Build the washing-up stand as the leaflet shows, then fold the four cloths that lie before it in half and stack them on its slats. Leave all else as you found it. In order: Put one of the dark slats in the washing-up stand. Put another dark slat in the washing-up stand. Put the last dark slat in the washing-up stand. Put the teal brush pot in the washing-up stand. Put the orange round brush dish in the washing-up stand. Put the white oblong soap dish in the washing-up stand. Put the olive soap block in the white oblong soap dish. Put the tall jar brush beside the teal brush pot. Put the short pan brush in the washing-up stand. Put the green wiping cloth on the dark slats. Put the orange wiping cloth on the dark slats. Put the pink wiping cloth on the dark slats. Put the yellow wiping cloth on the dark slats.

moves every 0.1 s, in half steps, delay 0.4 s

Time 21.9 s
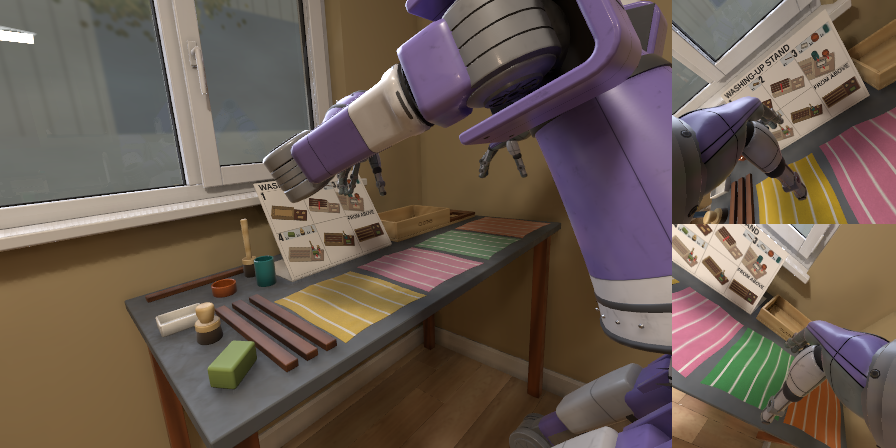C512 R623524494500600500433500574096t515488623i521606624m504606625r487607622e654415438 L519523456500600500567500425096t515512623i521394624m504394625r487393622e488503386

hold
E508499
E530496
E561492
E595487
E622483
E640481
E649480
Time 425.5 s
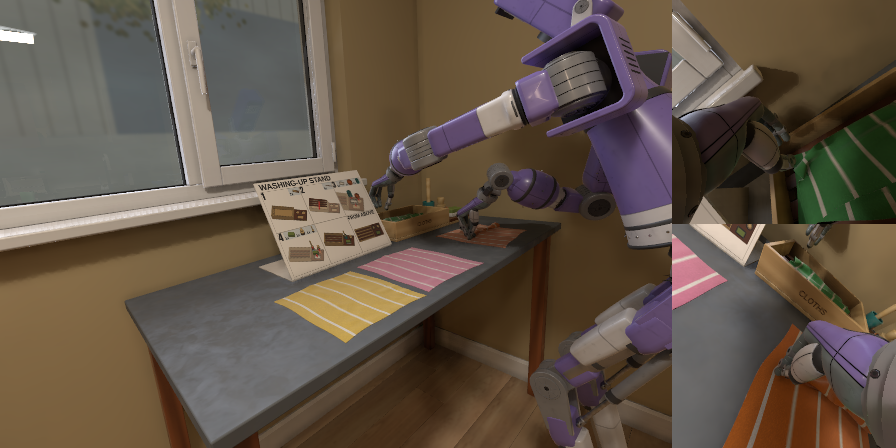C512 R610578521505600494434508574000t512552621i520546624m502551626r488547622e696552501 L543552566489599513561517423024t515472624i521434625m504433625r488433622e560501465

R459502462
R465502467
R473502476
R481502482
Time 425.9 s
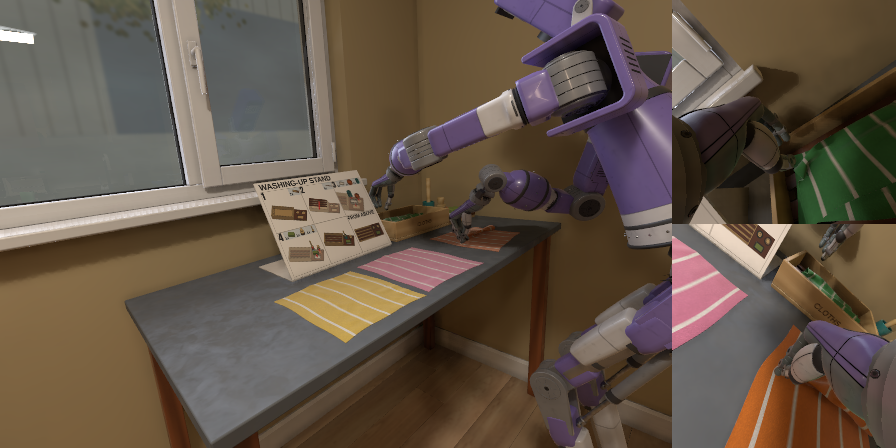C512 R601578514506600494434508574000t512552621i520546624m502551626r488547622e687551501 L543552566489599513561517423024t515472624i521434625m504433625r488433622e560501465

R489502491
R495502496
hold
hold
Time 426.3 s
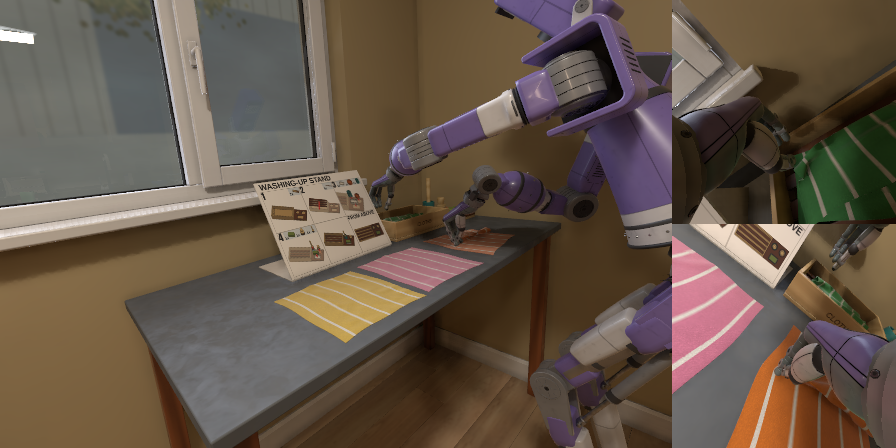C512 R594578507506600494434508574000t512552621i520546624m502551626r488547622e680551498 L543552566489599513561517423024t515472624i521434625m504433625r488433622e560501465

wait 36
R500498500t505513494i499491496m502494497r499504501 L504500495t500506500i500494500m500495500r500494500
R500492500t503490502i501511502m501510501r498519503 L507500488t500512500i500488500m500489500r500489500
R499480502t502464505i502535504m499531502r498535501 L514498476498500499500t500516500i500484500m500484500r500488500
R500470503t501455505i502541502m499531501r500537499 L524496468497500497500t500517500i500483500m500483500r500486500e480496474
R506462505t502461504m501522499r501523497 L532494454495498496500t500513500i500488500m500488500r500487500e476496466
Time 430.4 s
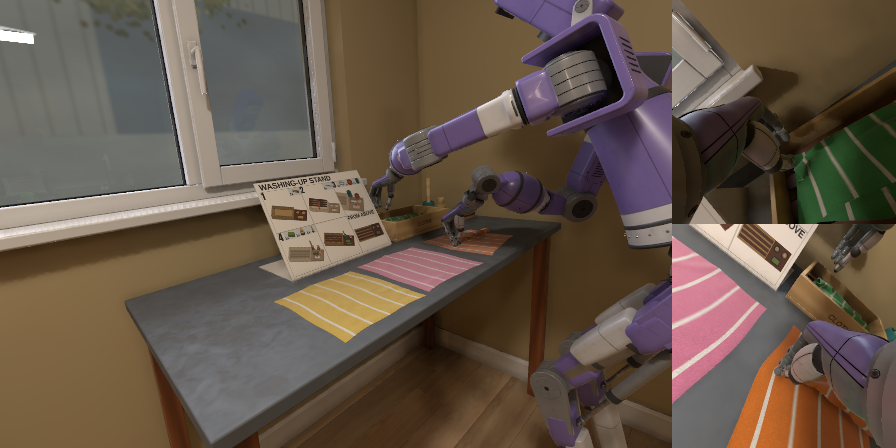C512 R593578506505600494434508574000t512552621i520546624m502551626r488547622e679551497 L543552566489599513561517423024t515472624i521434625m504433625r488433622e560501465

R512458510502498501500t502480499i499515498m502513498r502510498 L539494442494498495500e474498459
R522462518r501503499 L543496437494498495500e475502457
R531470525503500503500i499502499r501502500 L543496437494498495500e479502460
R537476530505500504500 L542496439494498495500e483502463
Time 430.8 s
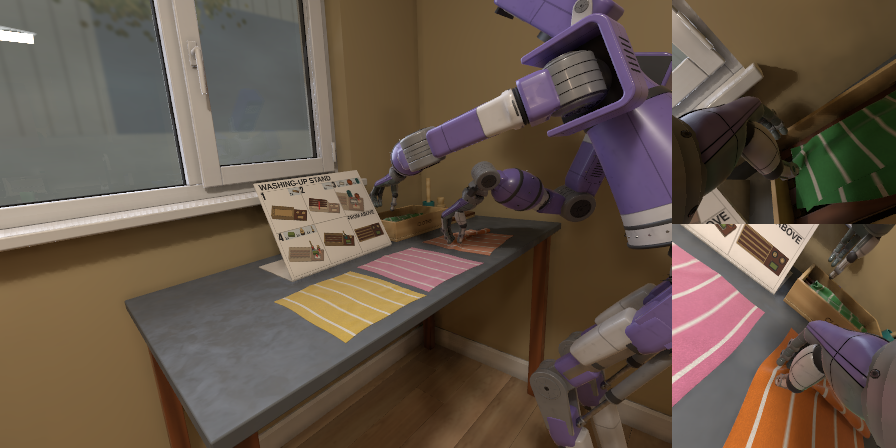C512 R593574507505600494434508574036t513525626i522574628m502577628r486579624e677551498 L546552562490599513561516422057t515488624i521417626m504417625r488419622e557501461

R541478533505500504500 L542496439494498495500e485500465
R541478533503500503500 L545500438494498495500
R541480533503500503500 L546504440494498495500
R541482535504500501500 L546508442494496495500
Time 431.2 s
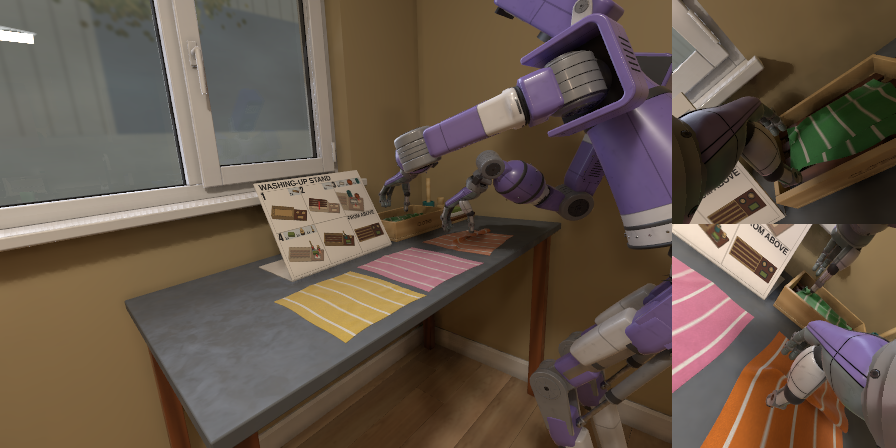C512 R598566510504600495433506574069t515505625i521589626m504589626r487589622e679550501 L555550548493599509563511423070t515496624i521411626m504411625r488410622e552501452

R541486535504500501500 L548512441
R541492535 L546512442495498496500e496508479
R542496537502500501500 L549514442495498496500e497506485
R541498538 L548514446495498496500
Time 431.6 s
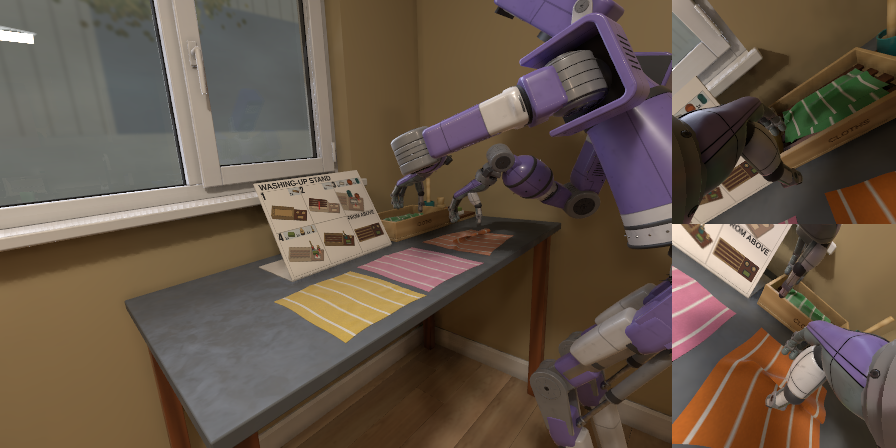C512 R606561517501600498433502574070t515505625i521589625m504590626r488590622e688550505 L565550535496600506564507424071t515496624i521411626m504411625r488410622e549502445

R541498538e551486520 L551516446
R541500538 L554516449
R541500538 L554518451497498500500
R535500530 L545518460
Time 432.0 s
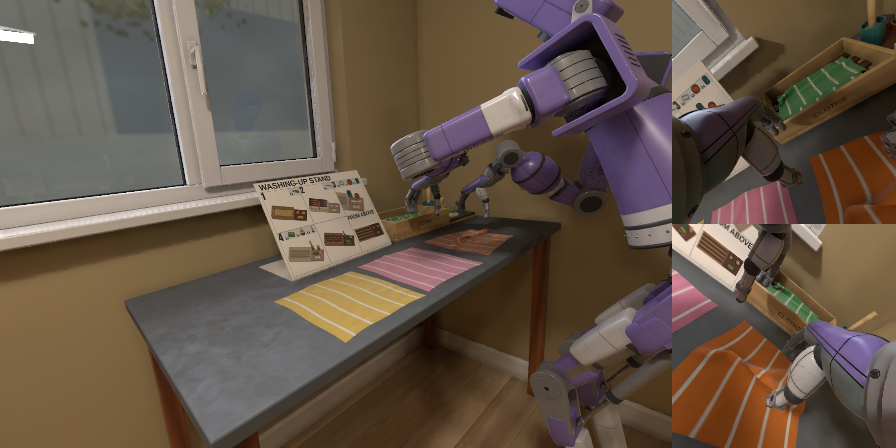C512 R615559525500600500433500574070t515505625i521589625m504590626r488590622e697549508 L575553522498600503566503425071t515496624i521411626m504411625r488410622e548504440

R527502524 L535514469
R519502518502500501500 L523510478
R511500512 L514506486
L507502495
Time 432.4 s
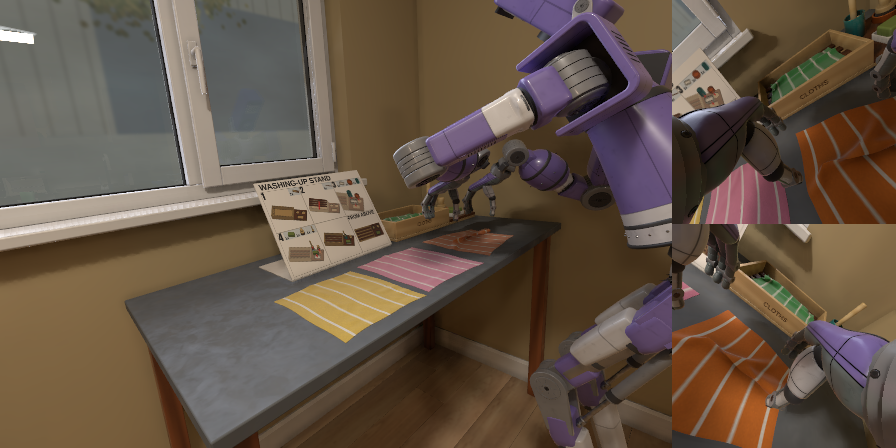C512 R624559533500600500433499574070t515505625i521589625m504590626r488590622e708546512 L586556511499600501567502426071t515496624i521411626m504411625r488410622e550509438

hold
hold
hold
R500506500498500499500
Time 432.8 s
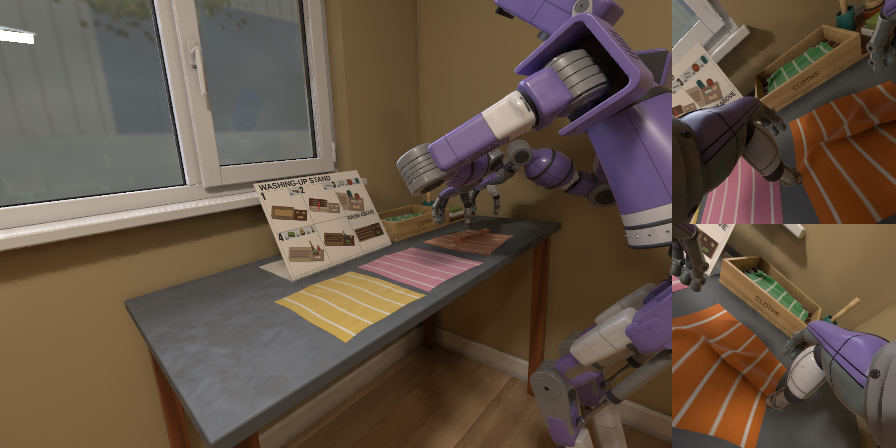C512 R629559537499600501432499574070t515505625i521589625m504590626r488590622e713544513 L592558505499600501567501426071t515496624i521411626m504411625r488410622e551512437

R500512500
R499520502497500497500
R500530503495502496500
R499540504492502494500
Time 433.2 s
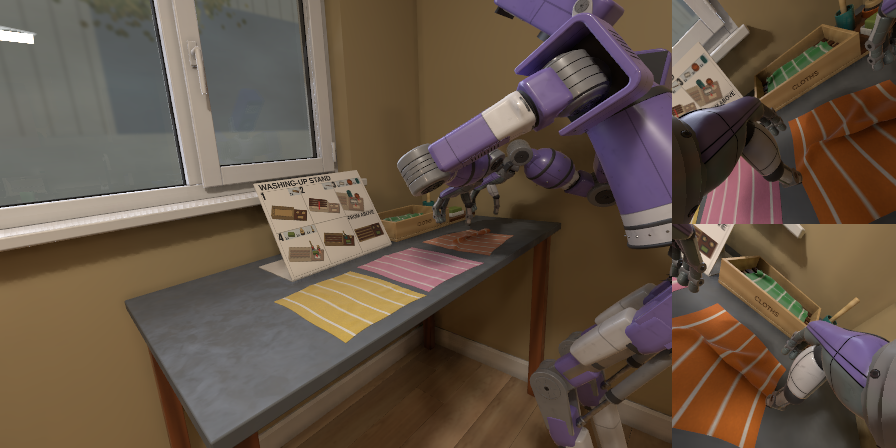C512 R629559538499600501433499574070t515505625i521589625m504590626r488590622e713544513 L592558505499600501567501426071t515496624i521411626m504411625r488410622e551513437

R497548503492500491500
R497544503493500492500
R499536504495500496500
R500524503497500497500
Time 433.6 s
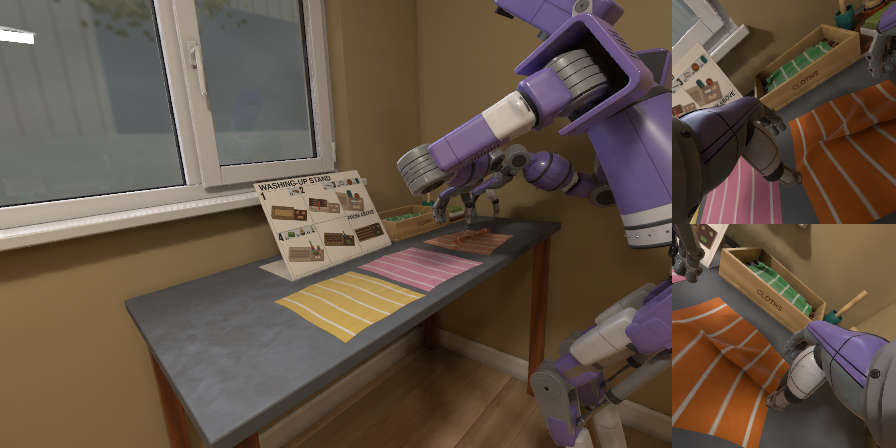C512 R629564538502600498433503574070t515505625i521589625m504590626r488590622e714544512 L592558505499600501567501426071t515496624i521411626m504411625r488410622e551513437

R500516503497500497500
R499510502
R500512500
R500512500
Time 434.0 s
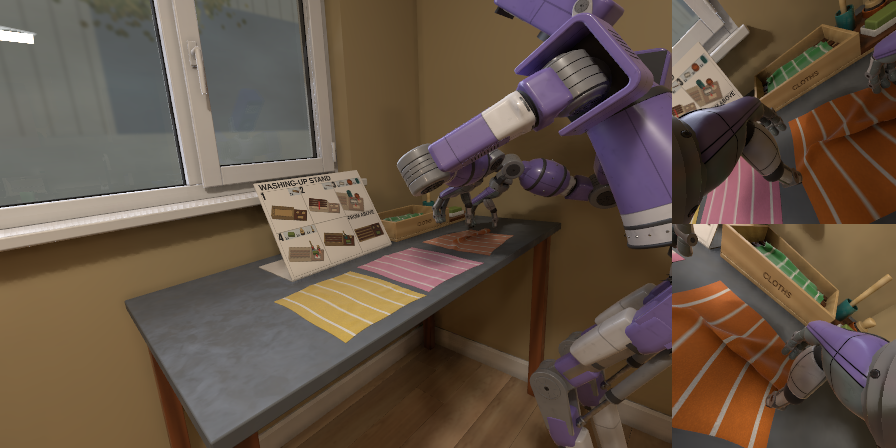C512 R629573539506600493433510574070t515505625i521589625m504590626r488590622e713545511 L592558505499600501567501426071t515496624i521411626m504411625r488410622e551513437

R500510500
R500506500
R500504500
R500504500
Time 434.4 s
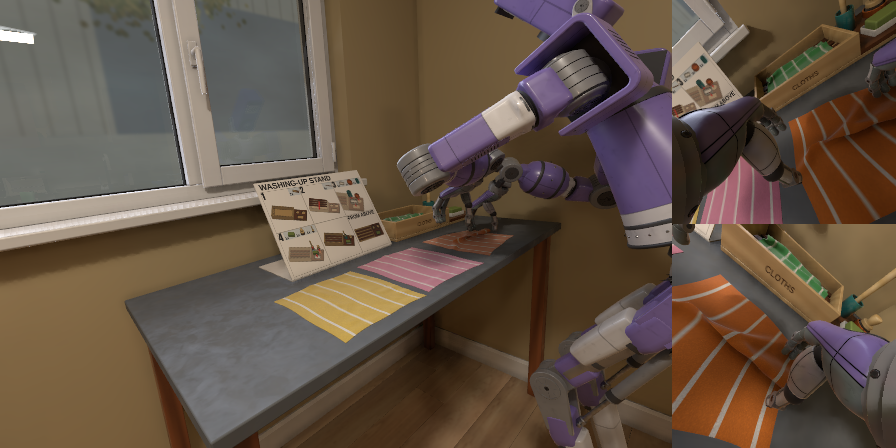C512 R629576539507599492433511574070t515505625i521589625m504590626r488590622e713545510 L592558505499600501567501426071t515496624i521411626m504411625r488410622e551513437

hold
R497504500
R493504502
R488502506m500501500
R482502509
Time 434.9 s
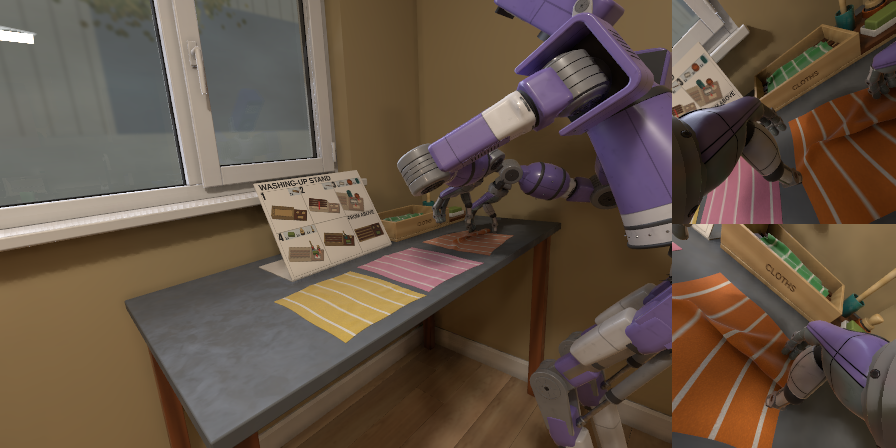C512 R629577539507599492433510574069t515505625i521589625m504589625r488590622e713545510 L592558505499600501567501426071t515496624i521411626m504411625r488410622e551513437

R475502516i500501500m501503500
R468502518m501504500
R465502518
R466502516i500503500m500504501
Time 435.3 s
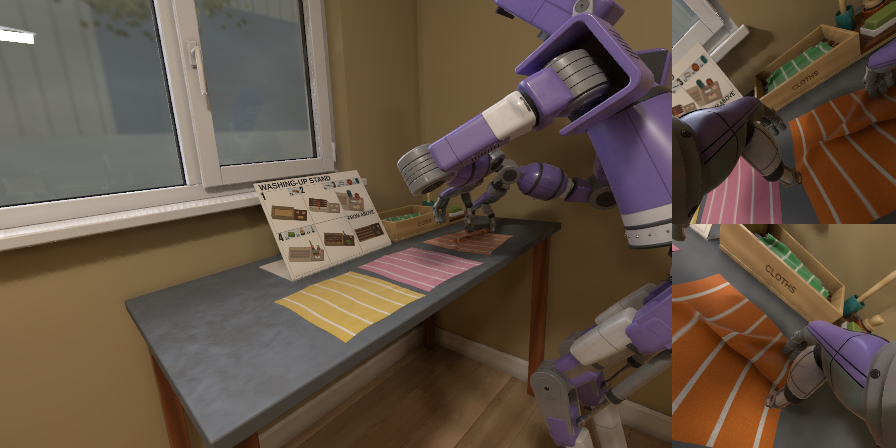C512 R627577540507599492434510574068t515505625i521589625m504587625r488590622e712546510 L592558505499600501567501426071t515496624i521411626m504411625r488410622e551513437

R466502516
R466502516i500504500m500504501
R470502512
R475502508m500505500
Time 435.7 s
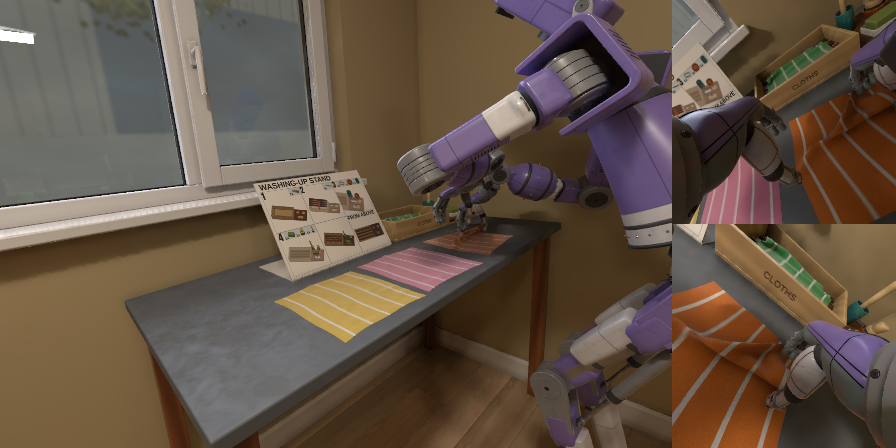C512 R620577543507599492433511574068t515505625i521587625m504588625r488590622e705546512 L592558505499600501567501426071t515496624i521411626m504411625r488410622e551513437

R484502507m500505500
R491502505m500505500
R496502502i501502499
hold
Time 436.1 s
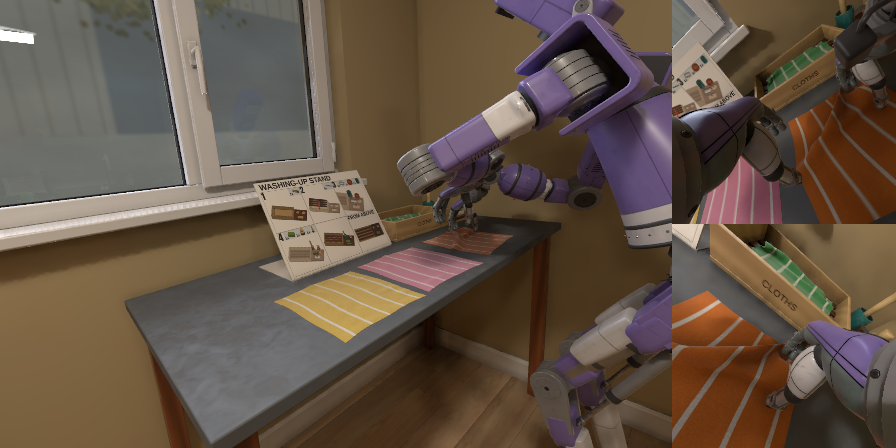C512 R614577546507599492434511574069t515505625i521590626m504588625r488590622e698546514 L592558505499600501567501426071t515496624i521411626m504411625r488410622e551513437

hold
Ri500499500
Rt500497500i500501501m500507501r500503500 Lt500503500i500497500m500497500r500497500
R500498500 L500504500
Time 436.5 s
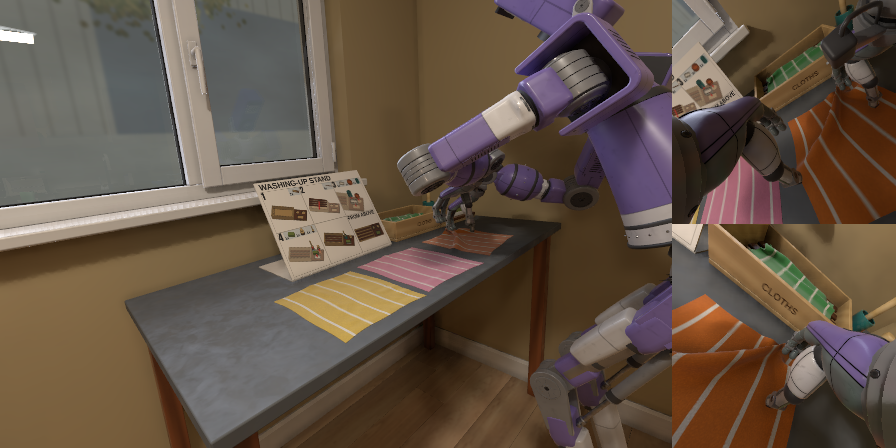C512 R612577547507599492433511574071t515505625i521590625m504590625r488590622e695546515 L592558505499600501567501426071t515496624i521411626m504411625r488410622e551513437

R501494498m500507500 L500508500
R501486498500500500500 L499516502500498500500e500502500
R507480498502500501500m500499500e508496509 L499524502500496500500e502506501
R518480494503496505500m500496500 L499532502500494500500e506512499
R530486488507490508500 L500540503500494500500
R537496486508488509500 L500542503500494500500
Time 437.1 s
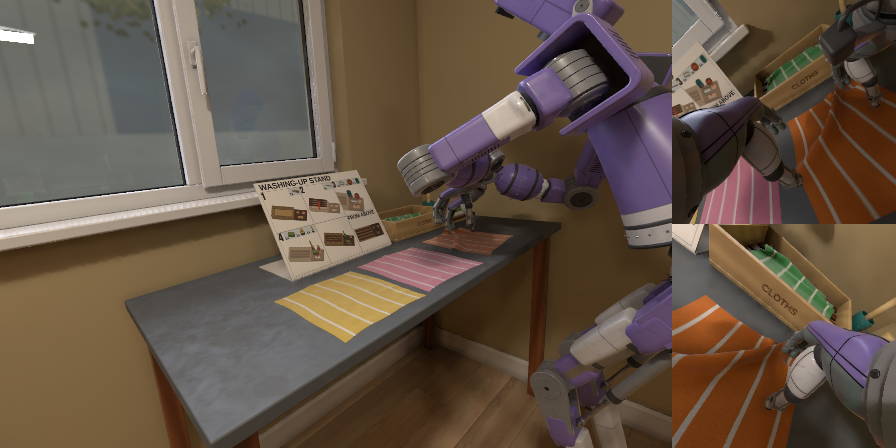C512 R612576547507599492433511574077t515502625i521592626m504596626r488593622e695546515 L592559505499600501567501426076t515499624i521408626m504408625r488408622e551513437

R540504486510490510500m500499500 L499542502500494500500
R530510488507492508500 L499536502502494501500
R519514489503496503500 L499528502502494501500
R509514492 L499518502
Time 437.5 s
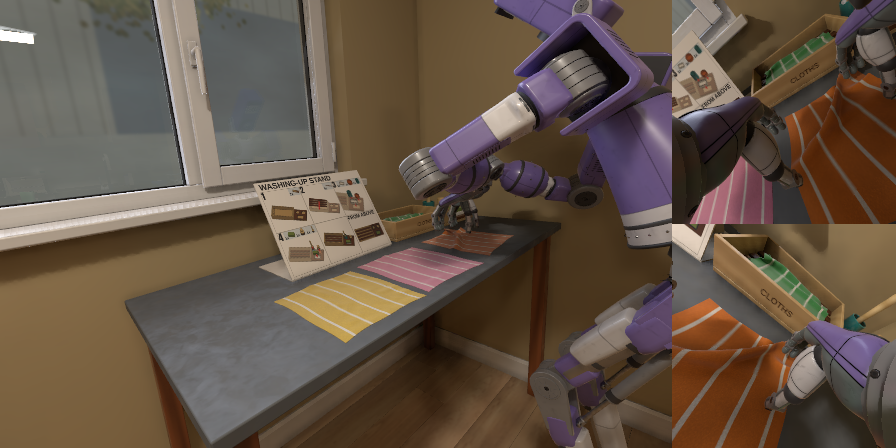C512 R616572546504600495431506572076t515502625i521592626m504594625r488593622e701545516 L592566506499600501570501429076t515499624i521408626m504408625r488407622e553515437

R504512495 L499512502
R501512498 L500510500
R500514500 L500512500
R500512500 L500512500
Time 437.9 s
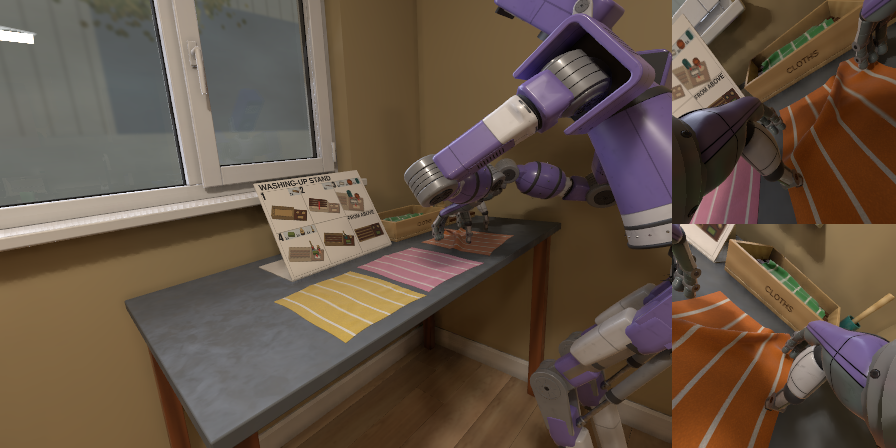C512 R622574543499600500426499568076t515502625i521592626m504593625r488593622e712545512 L592574506499600501573502432076t515499624i521408626m504408625r488407622e555519437

R500510500 L500510500e500498503
R500508500 L500508500
R500506500
Rt500502500m500499500r500496500 L500504500
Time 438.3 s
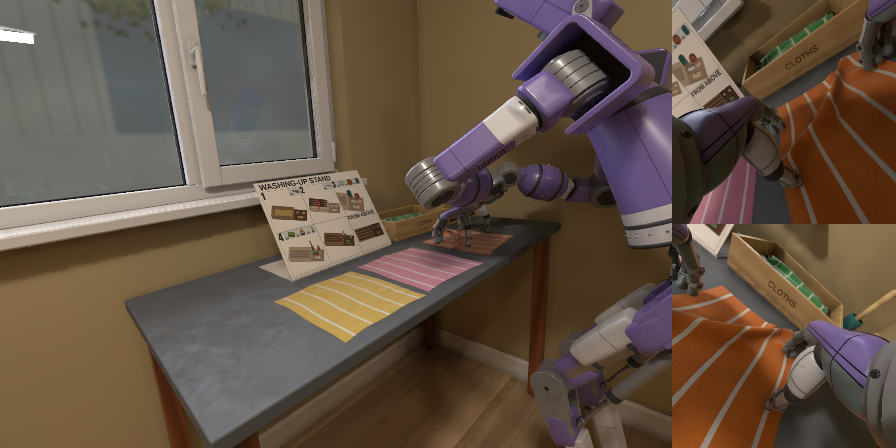C512 R622577542499600500426499568076t515502625i521592626m504593625r488593622e713545511 L592576506499600501573502432076t515499624i521408626m504408625r488407622e556520437

Rt500507500i499497500m500498500r500495500
Rt500511500i499494500m500496500
Rr500498500 Lm501499500
Rt500507500i500498500r500497500
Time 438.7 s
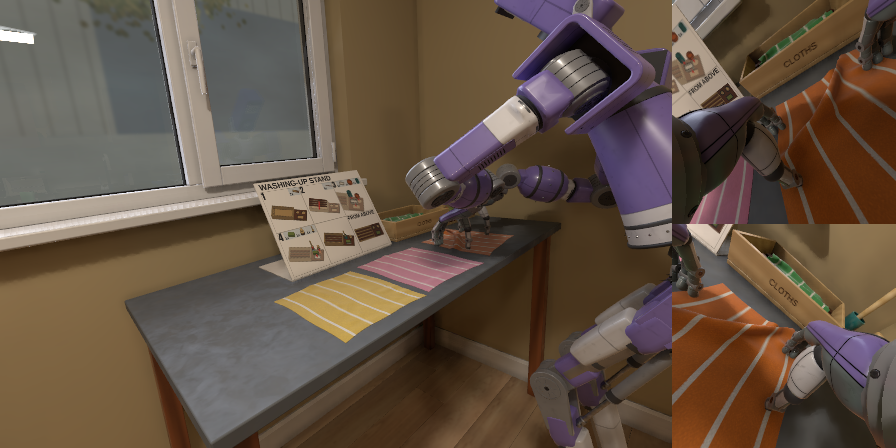C512 R622578542499600501427499568076t515501625i521592626m504592625r488593622e713545511 L592578507499600501573502432076t515499624i521408626m504408625r488407622e556520437

Rt500505500m500495500r500496500
Rt500503500
Lm500499500
Rt500502500r500499500
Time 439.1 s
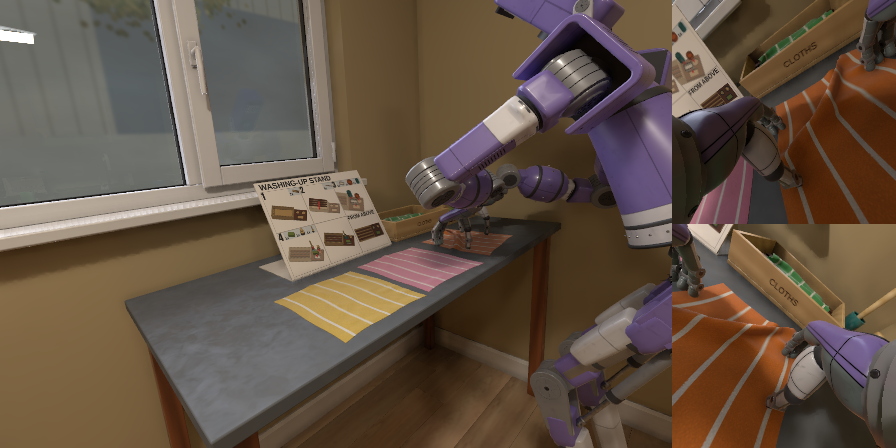C512 R622578542499600501427499568070t515505625i520587626m504592625r488588622e713545511 L592578507499600501573502432076t515499624i521408626m504408625r488407622e556520437

Ri500501500m500497500 L500500500
Rt500501500 L500496500
L500486500
L499476502
L496472512498500496500
L490478528495500493500
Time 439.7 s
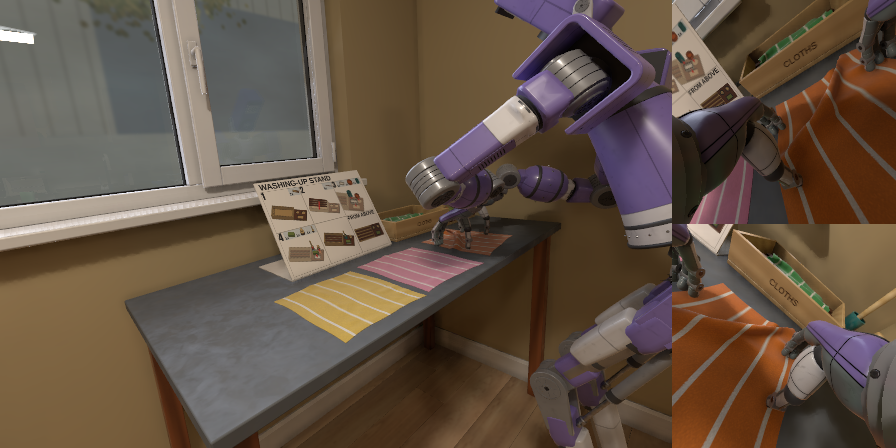C512 R622578542499600501426499568069t515504624i521587626m504590625r488584622e713545511 L592578506499600501573502432076t515499624i521408626m504407625r488407622e556520437

Rt500501500 L485486544493500492500
L483492553492500491500e500482536
L483498550492500491500
L484504539495500493500m500501500
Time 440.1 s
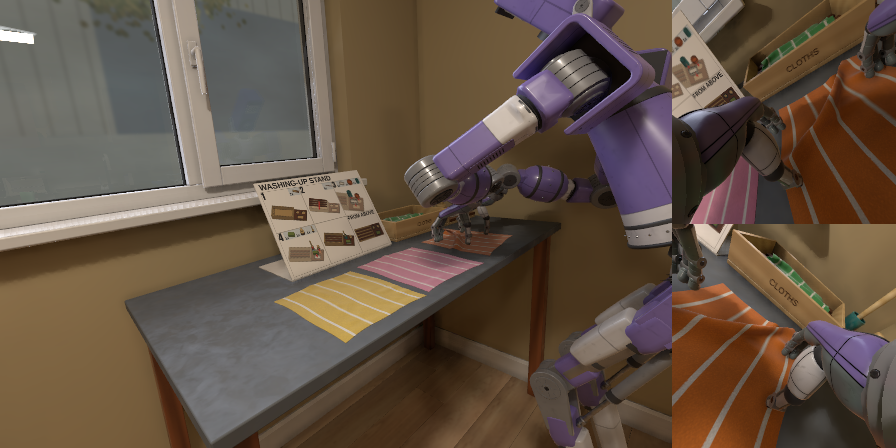C512 R622578542499600501426499568070t515504624i521588626m504590625r488584622e713545511 L591573507500600501573500432077t515499624i521408626m504407625r488407622e555519438

L487508526498500496500
L493510512
L496512505500500500500
L499514502
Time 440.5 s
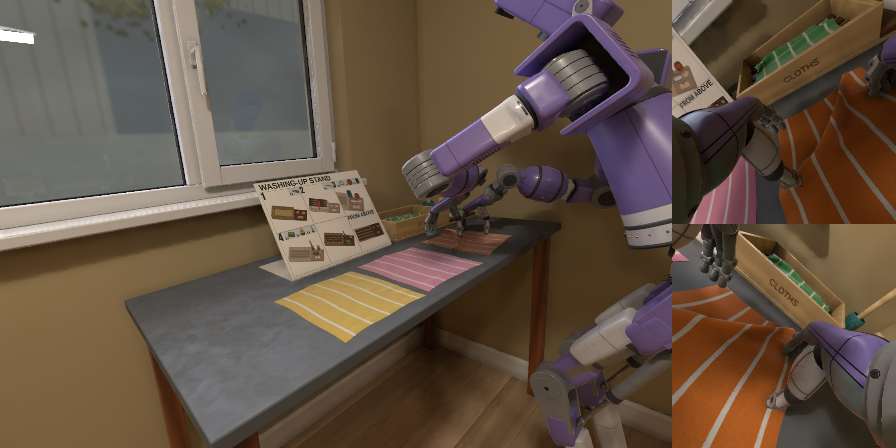C512 R622578542499600501426499568070t515504624i521588626m504590625r488584622e713545511 L588572517506600494573492432077t515499624i521408626m504407625r488407622e555516444

L500514500
L500512500
L500508500
L500506500
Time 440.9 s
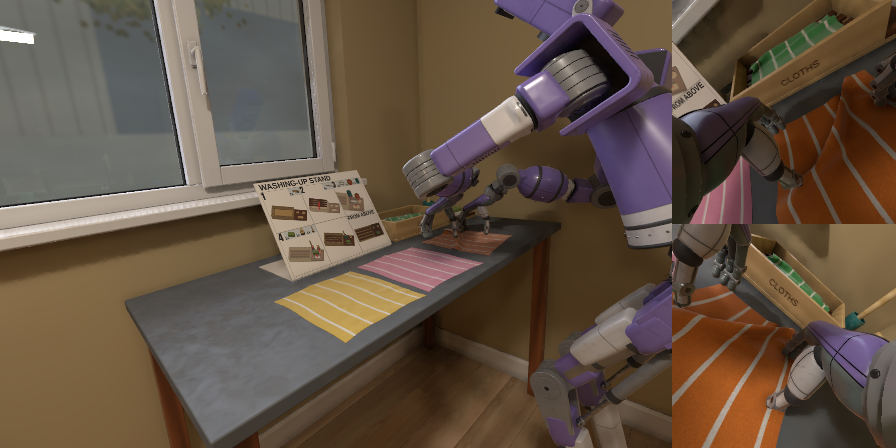C512 R622578542499600501426499568070t515504624i521588626m504590625r488584622e713545511 L586574521508599493573489432076t515499624i521408626m504408625r488407622e556516446

hold
L500502500
Lm500499500
L497502497
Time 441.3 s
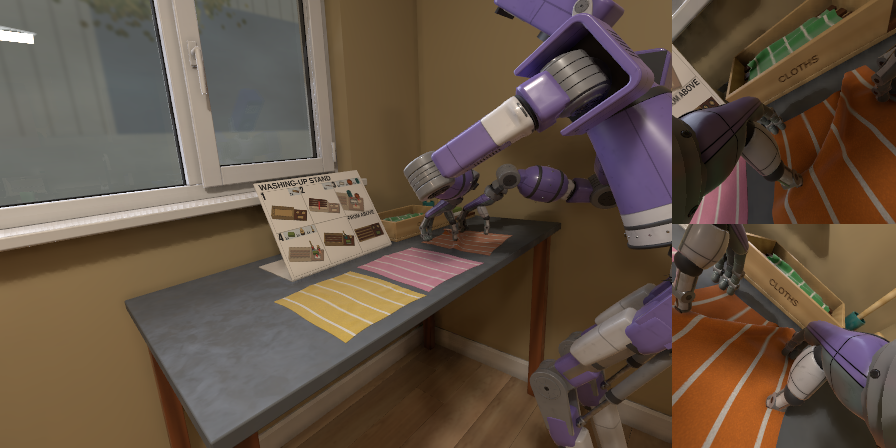C512 R622578542499600501426499568070t515504624i521588626m504590625r488584622e713545511 L586576521508599493573490432076t515499624i521408626m504408625r488407622e557517445

L492502494
L488502490
L480502487
L474502482
L474502482e485488477
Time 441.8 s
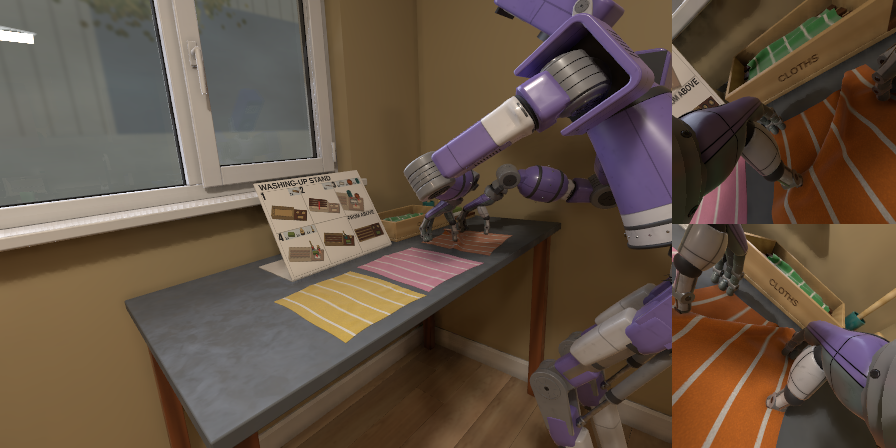C512 R622578542499600501426499568070t515504624i521588626m504590625r488584622e713545511 L586576521508599494573490432076t515499624i521408626m505408625r488407622e557517445

L477502484m499499501
L482502488
L488502493m498499501
L491502495m498498500
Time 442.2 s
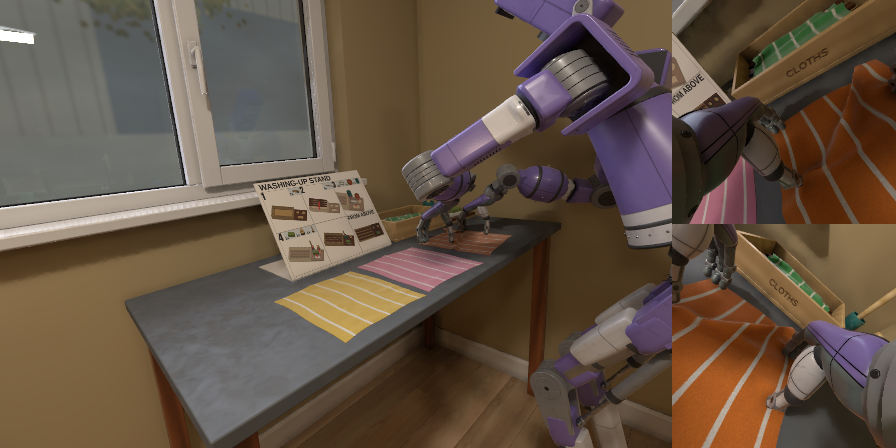C512 R622578542499600501426499568070t515504624i521588626m504590625r488584622e713545511 L582577517508599494573490432076t515499624i521408626m505408625r488407622e555516441

hold
hold
hold
L500498500
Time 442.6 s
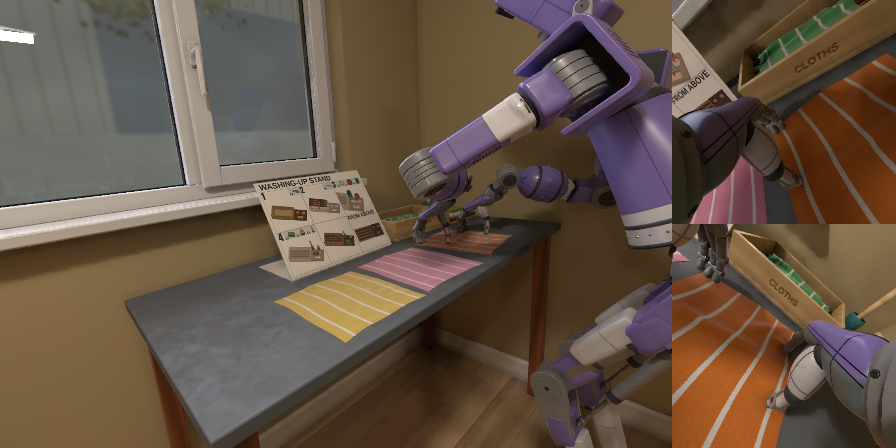C512 R622578542499600501426499568070t515504624i521588626m504590625r488584622e713545511 L579576515508600494573490432076t515499624i521408626m504408626r488407622e552515438

L500492500m499498500
L501480498
L508474496502500501500m501500500
L523478488503500505500m501501500
L536488478507500508500
L545498472508500509500e508514499
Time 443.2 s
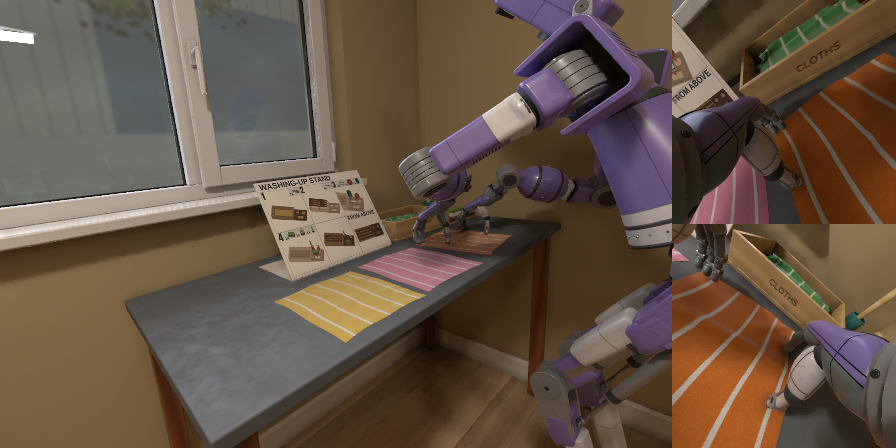C512 R622578542499600501426499568070t515504624i521588626m504590625r488584622e713545511 L578576515508599493573490432077t515499624i521408626m503407625r488407622e552514437

L545504472508500509500e512518502
L536512478505500507500e512518502
L524518483503500503500
L513516490502500501500
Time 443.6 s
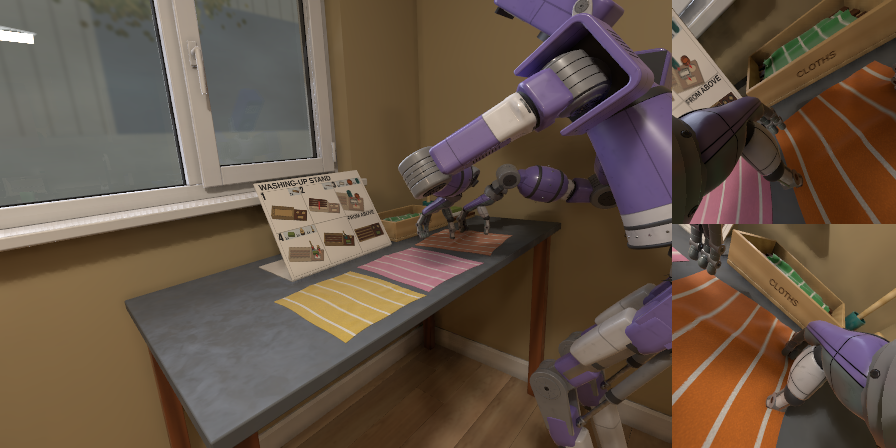C512 R622578542499600501426499568070t515504624i521588626m504590625r488584622e713545511 L582571512504600496573494432077t515499624i521408626m504407625r488407622e552515437

L505514494
L501512498
L501514498
L500512500
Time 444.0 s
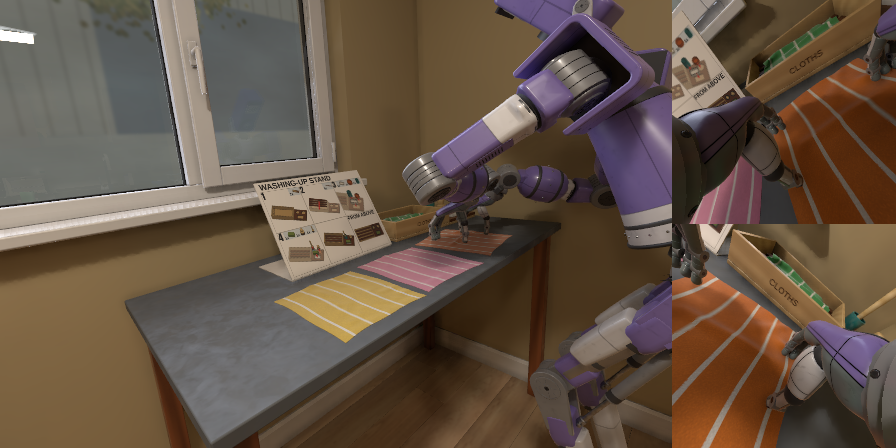C512 R622578542499600501426499568070t515504624i521588626m504590625r488584622e713545511 L590573507499600501574501432077t515499624i521408626m504407625r488407622e554518437

L500510500
L500506500
L500504500
hold
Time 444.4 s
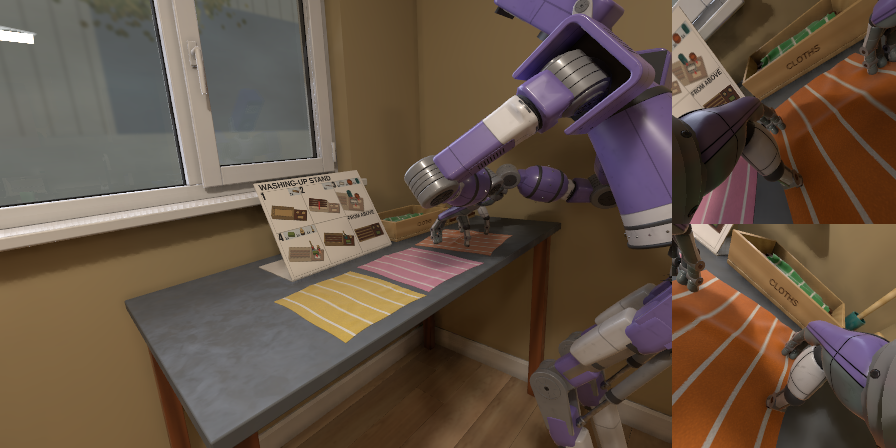C512 R622578542499600501426499568070t515504624i521588626m504590625r488584622e713545511 L591576506499600501573501432077t515499624i521408626m504407625r488407622e555520436

hold
Rt500504501 Lt500497500i500502500m500503500r500502500
Rt501513500i500495500m500495500 Lt500495500i500504500m500505500r500504500
Rt501523499i500489500m501492500 Lt500495500i500504500r500504500
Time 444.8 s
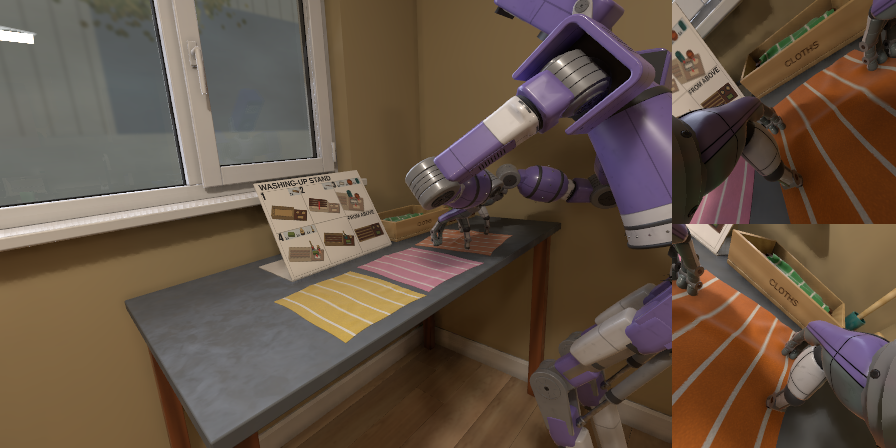C512 R622578542499600501426499568070t515504624i521588626m504590625r488584622e713545511 L591578506499600501573501432077t515499624i521408626m504407625r488407622e556520436

Rt502531496i500485499m501490499 L499502502t500495500i500504500m500505500r500504500
Rt502530495i500485498m500488499r500496500 Lt500495500i500504500m500505500r500504500
Rt502526494i500485497m500487499r500490500 Lt500495500i500504500m500505500r500505500
Rt501515495i500484497m500486499r500487500 Lt500495500i500504500m500505500r500505500
Rt501510497i500488498m500487499r500488500 Lt500495500i500505500m500505500r500505500
Rt500507498i500491498m500489499r500490500 Lt500495500m500505500r500505500
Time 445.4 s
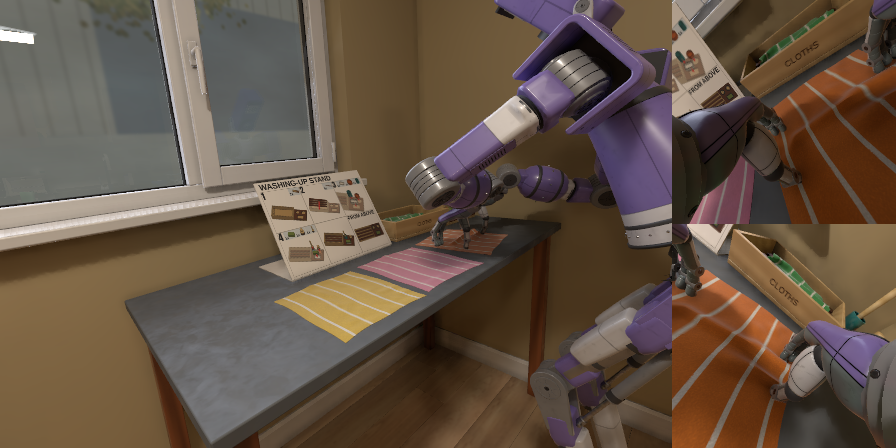C512 R622578542499600500426499568038t516526623i521576625m504581624r488584622e713545511 L591578506499600501573501432069t515495624i521413626m504411625r488412622e556520436

Rt500506499i500494499m500491499r500492500 Lt500495500i500505500m500505500r500505500
Rt500507498i500493498m500493499r500494500 Lt500495500i500505500m500505500r500505500
Rt500508497i500491498m500494499r500495500 Lt500495500i500505500m500505500r500505500
Rt500509496i499490497m500495499r500495500 Lt500495500i500505500m500505500r500505500
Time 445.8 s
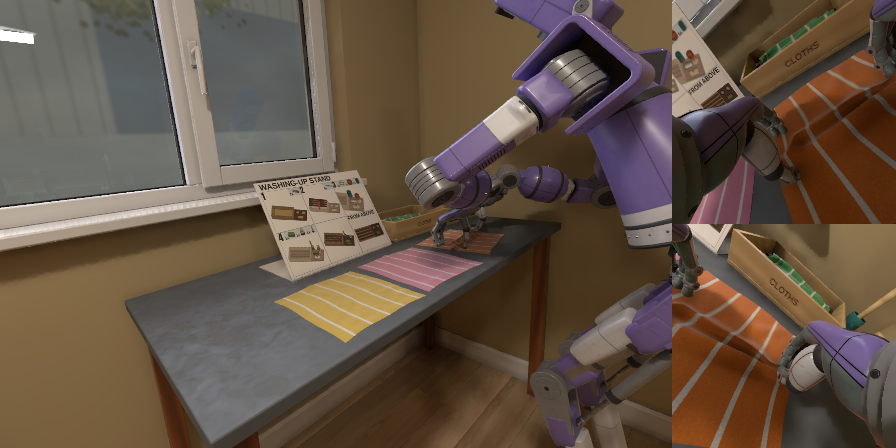C512 R622578542499600501426499568002t517545618i521560622m504567623r488569622e713545511 L591578507499600501573501432060t515492624i521419626m504414625r488419622e556520436

Rt500510496i499489497m500495499 Lt500495500i500506500m500505500r500505500
Rr500497499 Lt500495500i500506500m500505500r500506500
Rt501511496i500488496m500496500r500497500 Lt500495500i500506500m500505500r500506500
Rt501512495i500487496 Lt500495500i500506500m500506500r500506500
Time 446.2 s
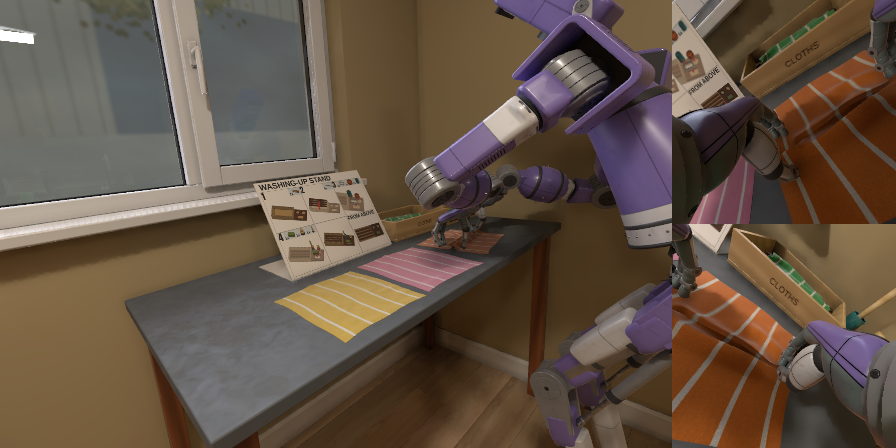C512 R622578542499600501427499568000t517547619i521559623m504559623r488561622e713545511 L591578507499600501573502432052t515488624i521424626m504417626r488425622e556520436

Rm500496499r500498500 Lt500495500i500506500r500506500
Rt501513494i499486495m500496498r500498500 Lt500495500i500507500m500506500r500506500
Rt501514494i499486495m500495499r500498500 Lt500495500i500507500m500506500r500506500
Rr500498500 Lt500495500i500508499m500506500r500506500
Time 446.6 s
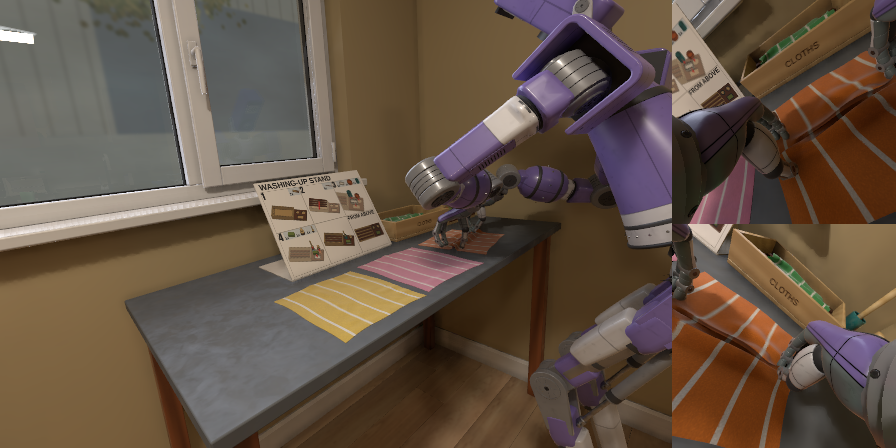C512 R622578542499600501427499568000t517547619i521559624m504556623r488557622e713545511 L591578507499600501573502432043t515484624i521431626m504421626r488432622e556520436

Ri499485495 Lt500495500i500504499m500506500r500506500
Rt501515493m501495498r500498500 Lt500494500m500506500r500506500
Ri499484494 Lt500494500m500506500r500506500
Rt502516493m501495498r500498500 L500504500t500493500m500506500r500506499
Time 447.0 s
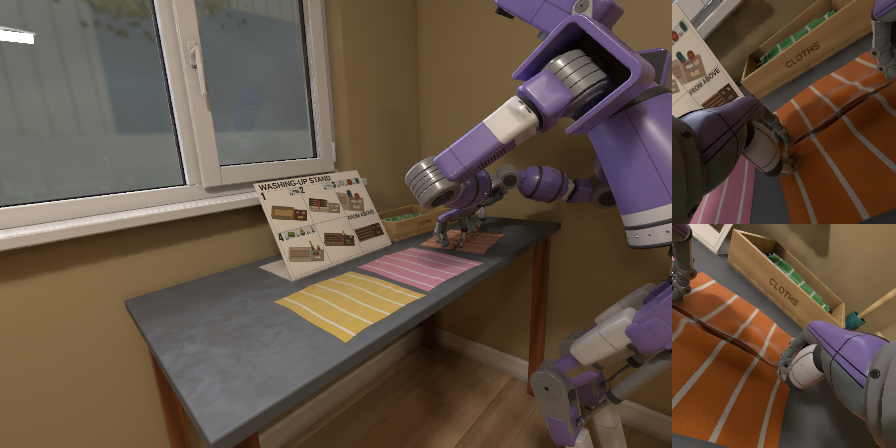C512 R622578542499600501427499568000t517547620i521558625m504554623r488554622e713545511 L590577507499600502574502432032t515479625i521435627m504428626r488440622e556520436

Lt500492500m500506500r500506499
Rt502517492 Lt500496499m500507499r500505500
Ri500483493m500494497 Lm500507499
Lm500506500
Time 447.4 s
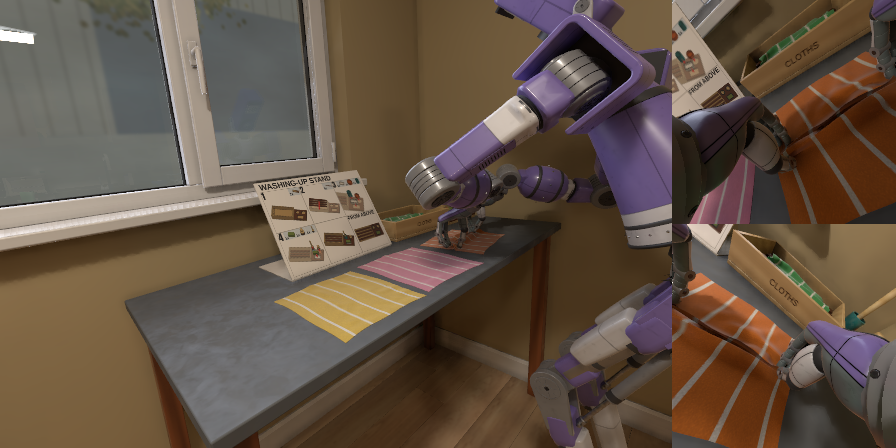C512 R622578542499600501426499568000t516546620i520558625m504554624r488552622e713545511 L591578506499600501573501432024t515476625i521439626m504435626r488447622e556520436

Lm500505500
Lm500506500
Lm500506500
Rr500499500 Lt500498500i500501500m500501500r500498500
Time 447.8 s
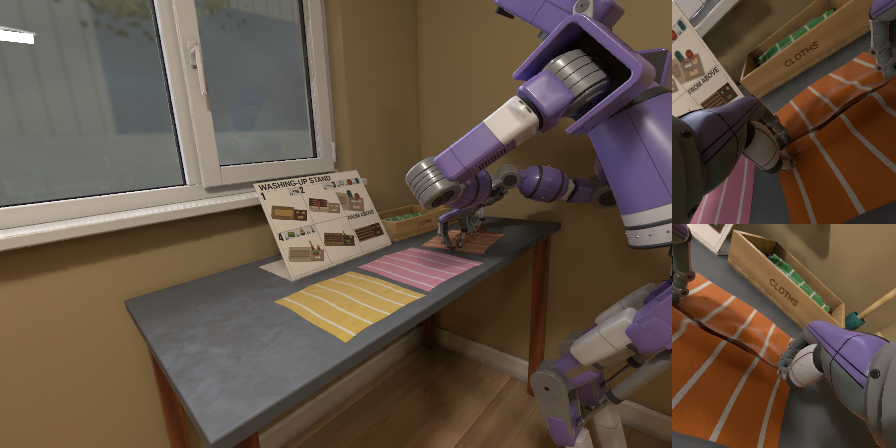C512 R622578542499600501426499568000t517547621i521558625m504554624r488551622e713545511 L591578506500600501573501432019t515475625i521439626m504443625r488453622e556520436

Lt501488498i500507498m501503498r500496500
Lt502477493i499513496m501506496
Lt503472489i499516494m501509495r500498500
Lm500510496r500501500
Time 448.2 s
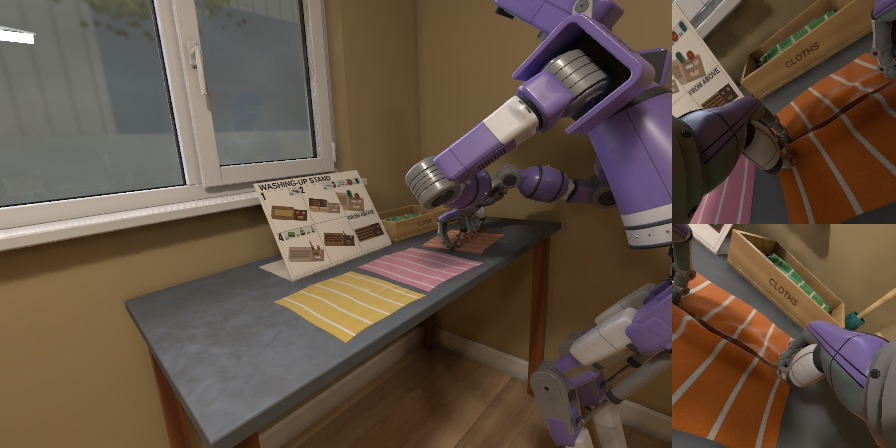C512 R622578542499600501427499568000t517547621i521558625m504553624r488551622e713545511 L590577507499600501573502432014t515472624i521439626m504447626r488453622e556520436

Li500511495
Lt501479491i500512495
Li499513495m501509496r500501500
Lt501478491r500501500
